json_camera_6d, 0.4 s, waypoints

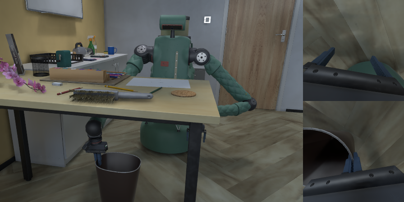R -292 343 1252, 6 96 26, -98 1 19, 3. L 330 290 1695, -2 96 27, -98 -7 16, 110. Base. Camera 958, 2 -96 -27
{"right": {"position": [-0.292, 0.343, 1.252], "rotation": [-0.184, 0.262, -0.947, -0.981, 0.012, 0.194], "gripper": 0.003}, "left": {"position": [0.330, 0.290, 1.695], "rotation": [-0.177, 0.267, -0.947, -0.984, -0.072, 0.164], "gripper": 0.110}, "base": [0.000, 0.000, 0.000]}

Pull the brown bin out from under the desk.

{"right": {"position": [-0.166, 0.308, 1.346], "rotation": [-0.185, 0.264, -0.947, -0.980, 0.021, 0.198], "gripper": 0.000}, "left": {"position": [0.330, 0.290, 1.695], "rotation": [-0.177, 0.267, -0.947, -0.984, -0.071, 0.164], "gripper": 0.110}, "base": [0.000, 0.000, 0.000]}
